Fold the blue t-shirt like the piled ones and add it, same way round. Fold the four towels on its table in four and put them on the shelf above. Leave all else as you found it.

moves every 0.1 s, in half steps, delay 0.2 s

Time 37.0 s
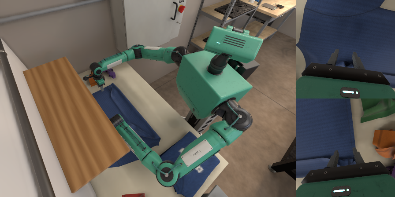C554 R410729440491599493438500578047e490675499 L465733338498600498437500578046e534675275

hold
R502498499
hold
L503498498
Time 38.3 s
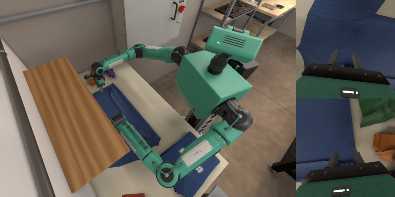C554 R407729438484598488438500578047e491676500 L463733336490599492437500578046e534673274

R449512463487500517500 L464512457482500526500
R451510464487500517500 L462508458482500526500
R453510465487500517497 L462508458482500523500
R453508465491500514500 L460504455484500519500
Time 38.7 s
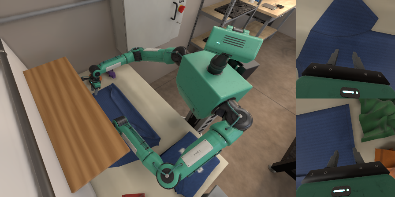C554 R395733430474594479437500578047e488680493 L455736327473594479438500578046e534672273

R453506462494500509496 L457504454489500513496
R454504464496500505500 L454502454496500508500e492494506
R455502466496500505497 L453502452496500505495e492492506
R459502468 L453500452498500504500e491494509
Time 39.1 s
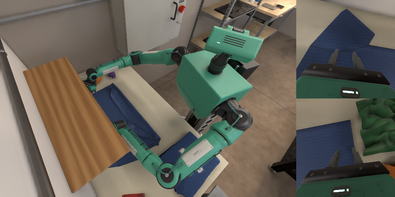C554 R385735422468591474437500578042e484683484 L445738318464589471437500578042e534672273

R459502468498500504497 L453500455498500504500e492498513
R462500468 L453498455e489494515
R465502469500502503497 L454500454500500503496
R466498470498502504500 L453498455498500504500
